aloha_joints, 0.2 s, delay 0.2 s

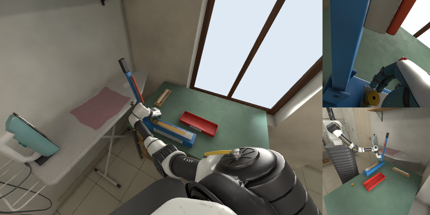R joints 29 -4 56 -40 -77 81, 550 -294 96, 1 0 -100, 29 -96 1, 31, tips 15 23 124, 24 70 126, 7 70 126, -10 40 66, -21 39 59. Torso joints 449. Base. Head -33 46. Camera 61 -46 792, 58 -37 -72, -54 -84 0
[0.511, -0.066, 0.985, -0.703, -1.348, 1.409, 0.33, 0.015, 0.023, 0.124, 0.024, 0.070, 0.126, 0.007, 0.070, 0.126, -0.010, 0.040, 0.066, -0.021, 0.039, 0.059, 0.449, 0.000, 0.000, 0.000, -0.569, 0.808]

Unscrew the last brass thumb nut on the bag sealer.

[0.514, -0.067, 0.978, -0.704, -1.349, 1.408, 0.23, 0.015, 0.028, 0.124, 0.024, 0.064, 0.126, 0.007, 0.064, 0.126, -0.010, 0.041, 0.066, -0.021, 0.039, 0.059, 0.449, 0.000, 0.000, 0.000, -0.569, 0.807]
